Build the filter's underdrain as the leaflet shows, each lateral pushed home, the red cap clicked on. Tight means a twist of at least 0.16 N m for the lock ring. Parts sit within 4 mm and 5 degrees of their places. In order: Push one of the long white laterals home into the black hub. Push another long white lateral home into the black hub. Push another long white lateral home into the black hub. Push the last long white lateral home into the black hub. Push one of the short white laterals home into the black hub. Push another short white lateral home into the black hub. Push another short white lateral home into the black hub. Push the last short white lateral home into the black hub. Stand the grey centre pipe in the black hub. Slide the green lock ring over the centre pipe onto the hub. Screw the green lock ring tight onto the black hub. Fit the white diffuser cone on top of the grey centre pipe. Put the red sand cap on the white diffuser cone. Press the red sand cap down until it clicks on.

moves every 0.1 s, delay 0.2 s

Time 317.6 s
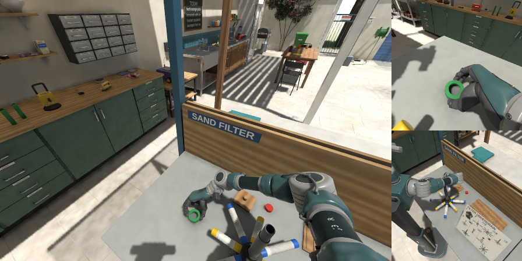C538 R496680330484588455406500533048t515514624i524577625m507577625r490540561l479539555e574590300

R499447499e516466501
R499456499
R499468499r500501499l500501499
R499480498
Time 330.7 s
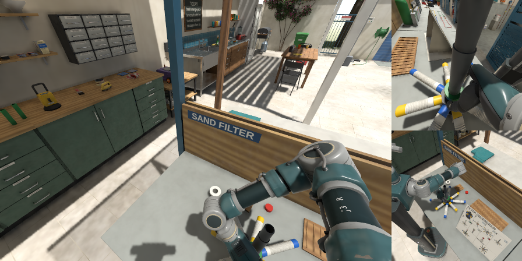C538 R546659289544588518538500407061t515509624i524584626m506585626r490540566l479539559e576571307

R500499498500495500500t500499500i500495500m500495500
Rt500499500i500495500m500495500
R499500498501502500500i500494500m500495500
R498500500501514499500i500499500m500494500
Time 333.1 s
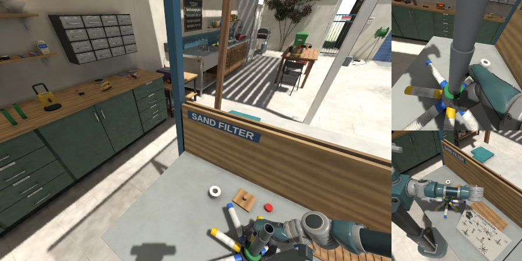C538 R547659291466588467431500572047t515514625i524576625m506576626r490543556l478541551e620560247

R499499496500502500500t500504500i500497500m500498500
Rt500499500i500501500m500501500
R498500497499496500500t500499500i500501500m500501500
R497500498499485500500t500498500i500501500m500501500
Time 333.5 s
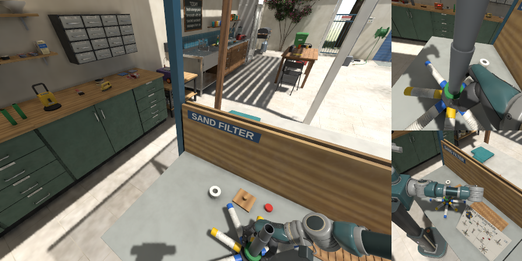C538 R547659290465588468432500574049t515513625i524577626m506577626r490543555l478541551e620560246

R496500499500474500500t500497500i500501500m500501500
R494499500500461500500t500494500i500505500m500506500r500499501l500499501
R494499500500451500500t500496500i499506500m500507500r500499502l501497503e484514548
R493499500500445500500t500498500m500505499r500498506l501498505e477514557
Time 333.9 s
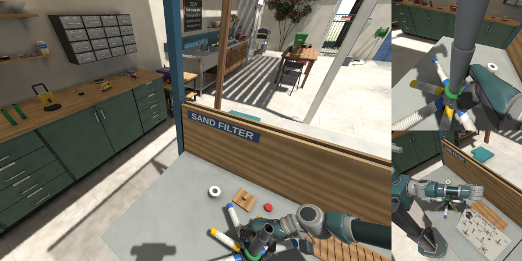C538 R547659290474588460417500555054t515511625i525580626m506580626r490543556l478541551e618562251

R494499500500444500500i499501500m500501500r500499504e472512557
R493500498500444500500m500499500r500499507e467513555
R494500497500444500500t500501500m500499500l500501503e464509552
R495499495500444500500r500499504e462506548
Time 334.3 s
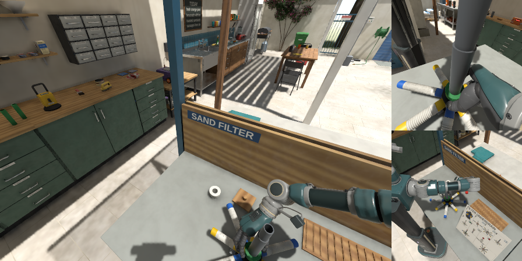C538 R546659290508588453401500483062t515508625i523585626m506586626r490541561l479539555e611567271

R496499494500444500500l500500503
R496499493500444500500
R497500493500444500500e461503533
R497500493500445500500e462501529
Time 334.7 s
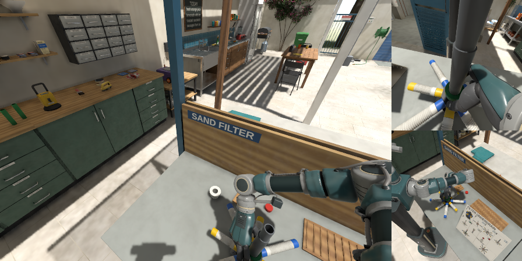C538 R546659289539588472442500418061t515509625i523585626m506585625r490540566l478539559e596570291

R499499493500447500500e465500524
R499499494500455500500e472502517
R500499495500466500500e479500512
R500500497500481500500
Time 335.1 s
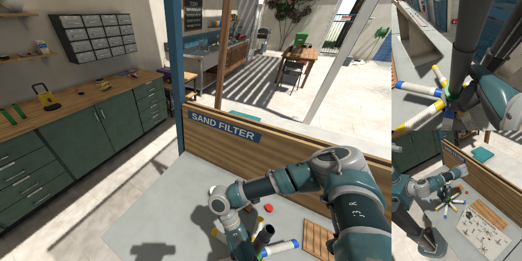C538 R546659289547588507515500401061t515509625i523585626m506585625r490540566l478539559e582571303

hold
hold
hold
hold
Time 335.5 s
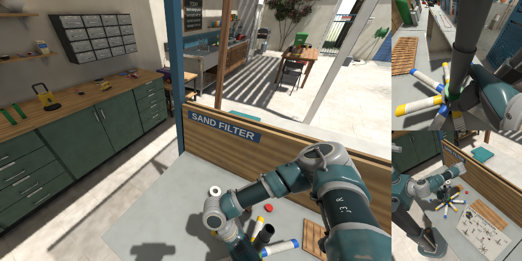C538 R546659289544588518538500407061t515509625i523585626m506585625r490540566l478539559e576571306

R499500498500497500500t500504500i500497500m500495500
R499500498500495500500
R499499498500494500500t500504500i500496500m500495500
R500499498500495500500t500504500i500496500m500495500
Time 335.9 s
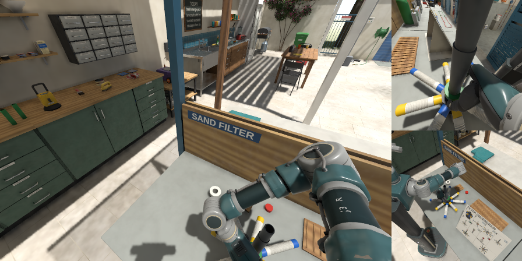C538 R546659289544588519540500408057t515511625i523583626m506582625r490540566l478539559e576571306

Ri500495500m500495500
R499500499500502500500t500499500i500495500m500495500
R499500500500513500500i500494500m500499500
R498500501500526499500t500501500i500499500
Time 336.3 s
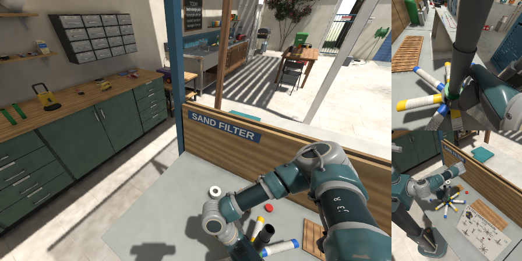C538 R546659289542588521545500411050t515512625i523578626m506577626r490540566l478539559e575571307

R498500503500540499500t501508499i500498499m500497499
R498500504500551500500t502514499i500496499m500494498r500500497l501500497
R500500505501556500500t502517498i499493499m500492498e537497475
R501500504501557500500t502515498r500500497e539494471
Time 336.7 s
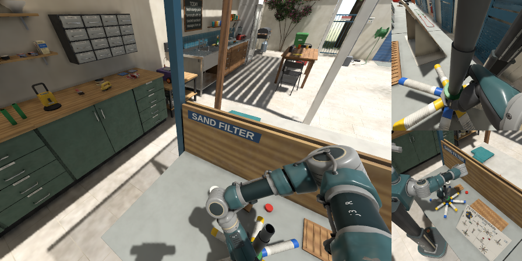C538 R546659289548588502505499400049t514512624i524577626m506576626r490540566l478539559e580572304

R502499504500557500500t502515498i499492499m500491498r500500497l501500498
R503500503500557500500l501500498
R504500502500557500500r500500497l500500498
R505499501500557499500t503515498r500500497l500500498e539492450
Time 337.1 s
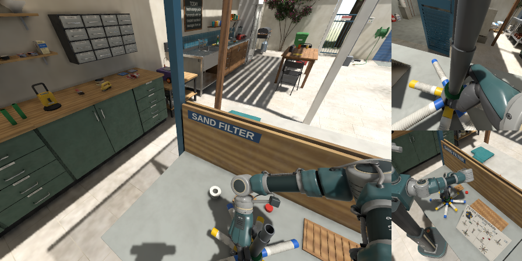C538 R546659290535588467432500427048t514514624i524576626m506576625r490540562l479539556e595571292

R505499500500557499500e536488447
R505500498500557500500r500501498l500501498e532486444
R505500497500557500500
R504499496500556500500
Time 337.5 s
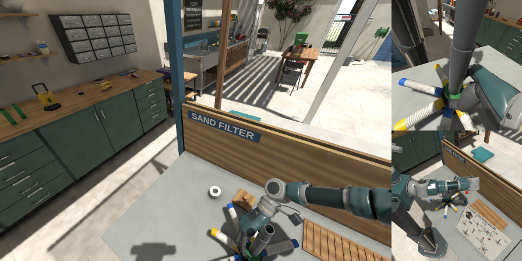C538 R546659290502588452400500497047t514514624i524577626m506576626r491540559l479539553e610568273

R503499495500547499500r499501499l500501499
R502499495500536499500
R500500496500520500500
R499500496500508500500r500501499l500501499
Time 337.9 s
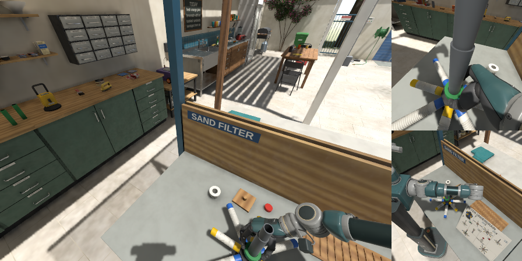C538 R547660291470588463422500563047t514514624i524577626m506577626r490541557l478541552e618562252

R499499497
hold
Ri499491499r500502499
R498499496500500500500t501507499i499495499m500495499r500501500
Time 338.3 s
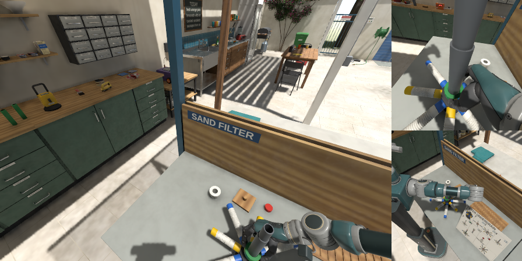C538 R547660290465588467431500572047t515514624i524577626m506576626r490542556l478542551e619560247

R498499496500502500500t499500500i500499500m500499500r500499500
Rt500499500i500501500m500501500
R498499497500499500500t500499500i500502500m500502500
R498500498500491500500t501498500i500502500m500502500
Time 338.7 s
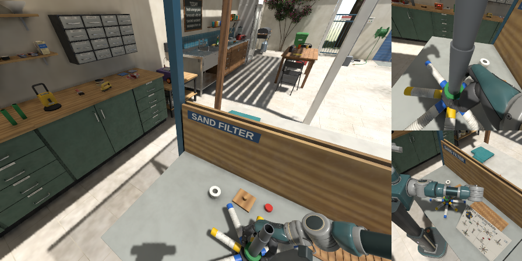C538 R547660290465588468432500574050t514513624i524578626m506578626r490542556l478542551e619560247

R497500499500480500500t501497500i500502500m500502500
R495499500500467500500t501495500i500506500m500506500r500499502l500499501
R494499501500455500500t500497500i500506499m500506499r500499506l501498505e487513543
R494500501500447500500i500504499r500499505l500498504
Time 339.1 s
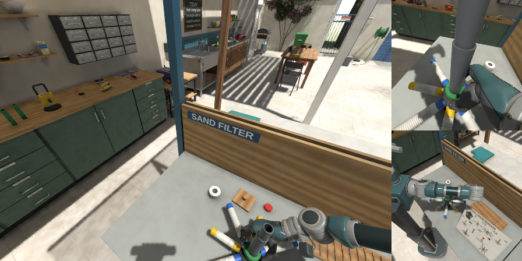C538 R547660290471588462420500561055t515511624i524581626m506581626r490541556l478542551e619561250

R494499501501444500500i500501500m500501500l501498506
R493499498500444500500i500499500m500499500r500501504
R494499497500444500500r500500504l501500504e466510553
R495499496500444500500i500499500r500501503l500500502e463508550
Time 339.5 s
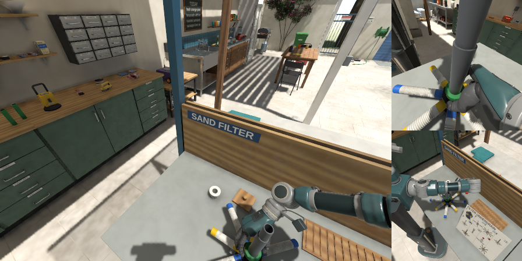C538 R546659290503588453400499492063t515508624i524586625m506586625r490540562l479539557e612567268

R495499496500444500500r500500502e462505545
R495499494500444500500e461505540
R496500493500445500500t500501500e461504535
R498500493500445500500e463502530
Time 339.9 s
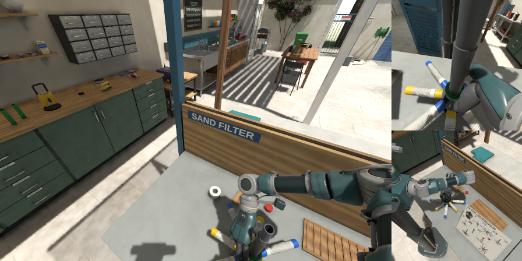C538 R546659290536588469435500424062t515508624i524585625m506585625r490541566l479539559e598571288

R499499493500445500500e464501526
R499499494501450500500
R499499495501460500500
R500500496500474500500
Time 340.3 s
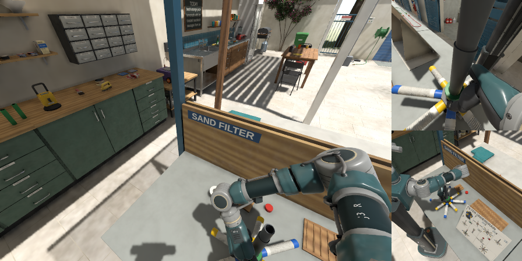C538 R546659289547588503506500400061t515509624i524585625m506585625r490540566l479539559e584572301

R500500497500488500500
hold
hold
R499499499500498499500t500503500i500497500m500497500
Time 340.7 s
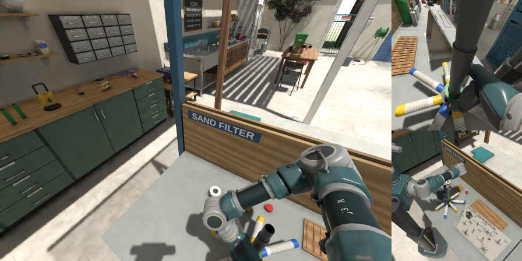C538 R546659289544588518538500407061t515509624i524585625m506585625r490540566l479539559e577572306

R499499499500495499500t500505500i500495500m500495500
R499499498500493500500t500505500i500495500m500495500
R499500498500494500500t500505500i500495500m500495500
R500500498500498500500t500499500i500495500m500495500
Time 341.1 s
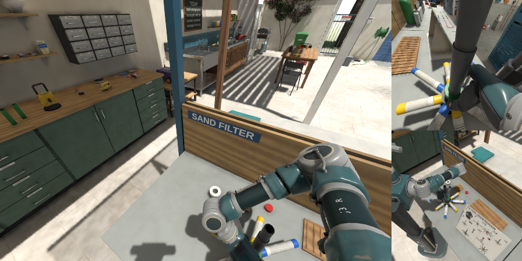C538 R546659289544588520542500409055t515512624i524581625m506582625r490540566l479539559e576572306

R499500499500503500500t500499500i500495500m500495500
R499500500500514500500i499500500m500495500
R498500501500526500500t500503500i500499500m500499500
R498500503500540500500t501509499i500497499m500498499r500500499l500500499e524497487
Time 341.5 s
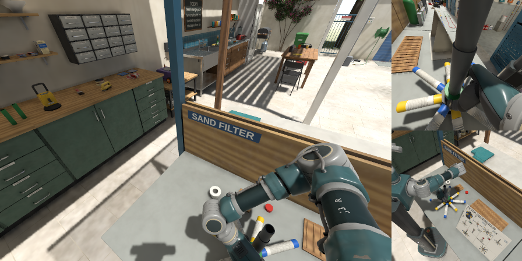C538 R546659289543588520542500409050t515511624i524577625m506577625r490540566l479539559e576573306

R499500504500550500500t501515498i500494499m500495498r500500497l501500497
R500500505500556500500t502516498i499493499m500493498
R501500504500557500500i499492499m500491498r500500497l501501497e539497470
R502499503500557499500r500500497l501501497e539496466
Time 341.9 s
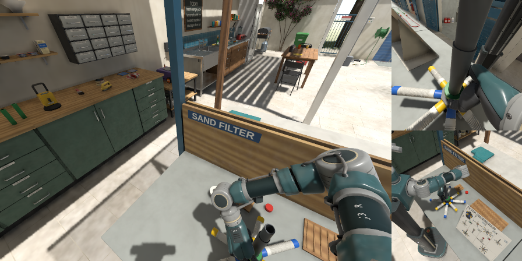C538 R546659289547588493485500401048t514514624i524577625m506577625r490540564l479539558e584572301

R503499502500557499500
R504500502500557500500r500500497l500500498
R504500501500557500500e538490452
R505499500500557500500r500501497l500500498
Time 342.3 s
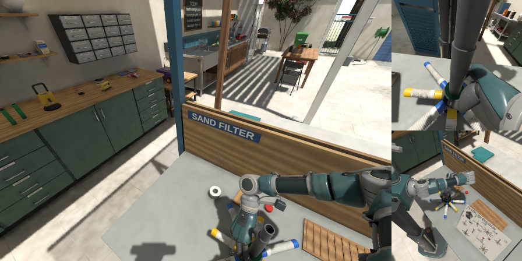C538 R546660289528588461419500442047t514514624i524576625m506577625r490540561l479540554e599571287

R505499498500557499500
R505500497500557499500
R504500496500555500500t503514499r499501498l500501499
R504499496501547500500
